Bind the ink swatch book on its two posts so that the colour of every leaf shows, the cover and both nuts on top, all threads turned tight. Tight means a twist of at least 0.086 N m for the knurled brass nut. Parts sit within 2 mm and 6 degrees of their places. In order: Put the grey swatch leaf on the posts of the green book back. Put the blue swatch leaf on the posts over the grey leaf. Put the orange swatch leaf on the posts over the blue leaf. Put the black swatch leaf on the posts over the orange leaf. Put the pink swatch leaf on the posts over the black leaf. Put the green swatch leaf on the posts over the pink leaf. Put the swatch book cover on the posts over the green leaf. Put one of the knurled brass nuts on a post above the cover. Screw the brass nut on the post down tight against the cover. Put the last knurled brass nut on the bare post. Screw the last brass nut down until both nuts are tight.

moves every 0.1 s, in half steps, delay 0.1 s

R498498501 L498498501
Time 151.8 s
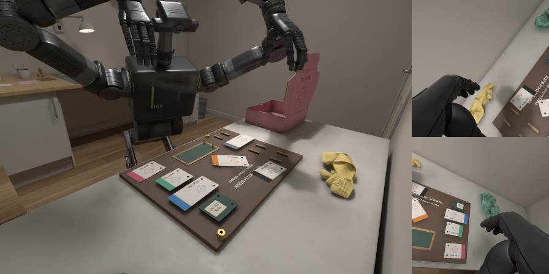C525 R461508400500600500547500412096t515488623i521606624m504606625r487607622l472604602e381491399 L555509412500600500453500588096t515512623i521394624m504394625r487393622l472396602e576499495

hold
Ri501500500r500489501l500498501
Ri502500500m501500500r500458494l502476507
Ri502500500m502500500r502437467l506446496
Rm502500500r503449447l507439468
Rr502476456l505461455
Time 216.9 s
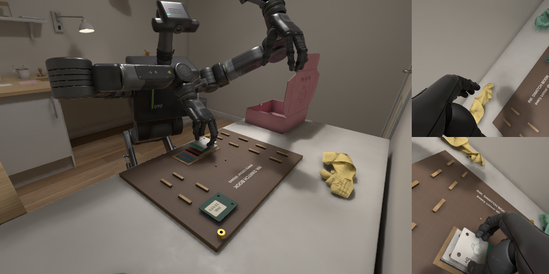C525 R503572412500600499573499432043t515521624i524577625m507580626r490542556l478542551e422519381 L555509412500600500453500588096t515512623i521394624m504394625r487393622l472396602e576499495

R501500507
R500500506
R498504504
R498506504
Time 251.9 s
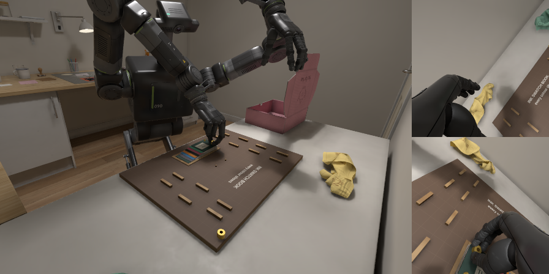C525 R512574415500600501563501423006t516537624i524557625m506558625r490543556l478542551e439475418 L555509412500600500453500588096t515512623i521394624m504394625r487393622l472396602e576499495

R500498500500614500500e572572458
R498500501501614502500e573588456
R498500501501614502500e570602456
R498500501501614502500e562614455
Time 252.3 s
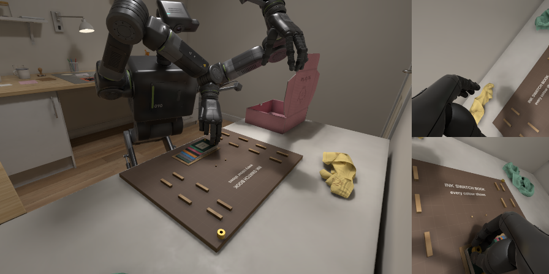C525 R512574415500600501486501401006t516537624i524557625m506558625r490543556l478542551e453492409 L555509413500600500453500588096t515512623i521394624m504394625r487393622l472396602e576499495

R497500500500616500500t502516494e555616463
R497502500500600500500e540586482
R497502500501580502500e526532506
R498500501501550502500e516486525 Le500502497
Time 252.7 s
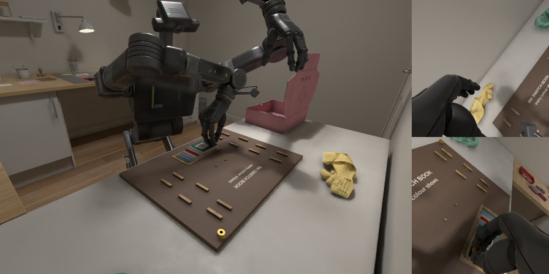C525 R512574415500600500421500438006t514536624i523556625m506558625r490543556l478542551e462508405 L555509412500600500453500588096t515512623i521394624m504394625r487393622l472396602e576499495

R498498501502522499500
R497498503t504512497i499493498m500495499
hold
R497498500500500500500m500495498
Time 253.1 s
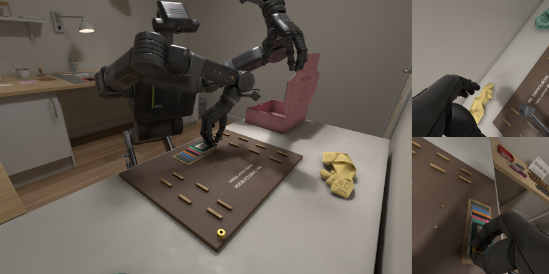C525 R512574415501600501413501452006t515536625i524557626m506558625r490543556l478542551e462506407 L555509413500600500453500588096t515512623i521394624m504394625r487393622l472396602e576499495

Rt503512496
Rt502508497i499495498m500497498
R498498501500498500500t500502500i500498500m500499500
R498498501500490500500t500499500i500501500m500501500e499510493
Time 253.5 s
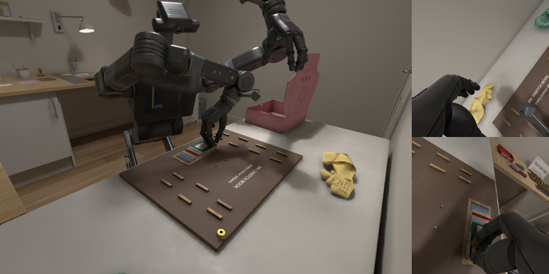C525 R512574415500600500413500452006t515536625i524557626m506558625r490543556l478542551e462506407 L555509412500600500453500588096t515512623i521394624m504394625r487393622l472396602e576499495

R497498503500472500500t500499500i500501500m500501500e494520481
R496500501500450500500t500498500i499502500m500502500e487524472 Le500500500
R496500501500420500500t500498500i499502500m500503500
R496494501502394499500t500494499i500506499m500506500r500499502l500499501e460496468
